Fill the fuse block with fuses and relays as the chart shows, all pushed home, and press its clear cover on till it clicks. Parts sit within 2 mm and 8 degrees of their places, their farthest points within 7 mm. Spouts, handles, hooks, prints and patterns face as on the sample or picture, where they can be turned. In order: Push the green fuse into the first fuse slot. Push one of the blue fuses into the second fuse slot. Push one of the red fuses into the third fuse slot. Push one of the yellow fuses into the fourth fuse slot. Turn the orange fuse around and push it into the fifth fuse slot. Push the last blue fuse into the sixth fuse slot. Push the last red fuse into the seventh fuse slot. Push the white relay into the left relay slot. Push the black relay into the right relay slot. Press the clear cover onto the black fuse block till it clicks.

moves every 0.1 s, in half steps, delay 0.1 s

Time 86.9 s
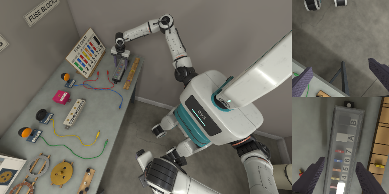C560 R474713434500600500597500477072e542614437 L520659246500600500552500415128e589601219

R507448499
R514426498
R531422494
R544430489
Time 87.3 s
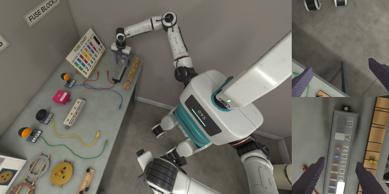C560 R475703434500600500597500477072e546608436 L519659246500600500552500415128e589601219

R539450491
R525470494
R512488497
hold
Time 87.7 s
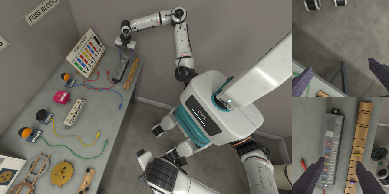C560 R483691432500600500597500477072e555601434 L520659246500600500552500415128e589601219

hold
hold
hold
hold
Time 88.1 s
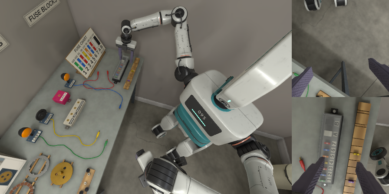C560 R484691432500600500597500477072e555600434 L520659246500600500552500415128e589601219

hold
hold
hold
hold
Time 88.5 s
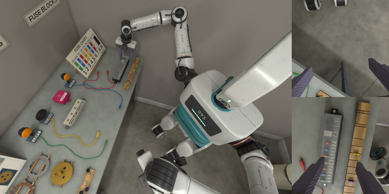C560 R484691432500600500597500477072e555600434 L520659246500600500552500415128e589601219

done
